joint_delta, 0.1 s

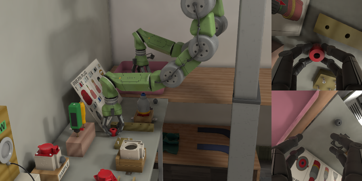R joints 12 -14 42 76 131 133 -21, 451 -276 910, 0 0 -100, -77 63 0, 63, tips 19 -39 147, 18 40 146, -18 39 147, -18 -40 147. L joints -6 -8 41 52 32 -101 63, 475 156 802, 0 0 -100, -90 -44 0, 19, tips 19 17 146, 18 -17 146, -18 -16 146, -18 16 146. Torso joints 825. Base. Camera -68 1493 1582, 28 -89 -37, -96 -28 -4

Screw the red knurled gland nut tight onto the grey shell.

R500500500500500500500499t500500500i500500500m500500500r500500500 L500492512506506487506484t500489495i500516494m500517493r500485493 B500500500
